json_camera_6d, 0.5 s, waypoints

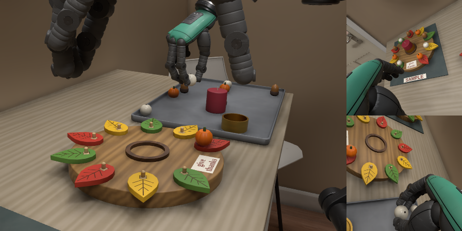R 36 -80 784, 2 93 36, -84 21 -50, 19, tips 16 28 124, 24 61 125, 6 63 125, -10 42 56, -22 42 51. L -9 -38 263, -6 94 32, 100 8 -4, 96, tips 15 12 123, 21 -106 124, 4 -106 125, -13 -107 122, -28 -104 102. Base. Camera 282, 6 -94 -32
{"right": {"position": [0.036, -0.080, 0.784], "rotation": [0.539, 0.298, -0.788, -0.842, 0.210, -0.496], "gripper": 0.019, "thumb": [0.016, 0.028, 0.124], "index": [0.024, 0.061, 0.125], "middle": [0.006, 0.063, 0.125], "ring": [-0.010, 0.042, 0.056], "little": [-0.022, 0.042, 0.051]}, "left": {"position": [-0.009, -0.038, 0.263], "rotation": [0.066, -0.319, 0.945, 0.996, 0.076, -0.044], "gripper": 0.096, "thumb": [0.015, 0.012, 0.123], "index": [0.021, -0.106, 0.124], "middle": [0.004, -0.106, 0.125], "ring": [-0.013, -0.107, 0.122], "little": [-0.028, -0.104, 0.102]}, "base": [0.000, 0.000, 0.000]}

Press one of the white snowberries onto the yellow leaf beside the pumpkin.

{"right": {"position": [0.019, -0.024, 0.684], "rotation": [0.400, 0.315, -0.861, -0.915, 0.187, -0.357], "gripper": 0.005, "thumb": [0.017, 0.040, 0.121], "index": [0.023, 0.055, 0.124], "middle": [0.006, 0.058, 0.123], "ring": [-0.011, 0.042, 0.056], "little": [-0.021, 0.041, 0.052]}, "left": {"position": [-0.009, -0.038, 0.263], "rotation": [0.067, -0.320, 0.945, 0.996, 0.076, -0.045], "gripper": 0.096, "thumb": [0.015, 0.012, 0.123], "index": [0.021, -0.106, 0.124], "middle": [0.004, -0.106, 0.125], "ring": [-0.013, -0.107, 0.122], "little": [-0.028, -0.104, 0.102]}, "base": [0.000, 0.000, 0.000]}
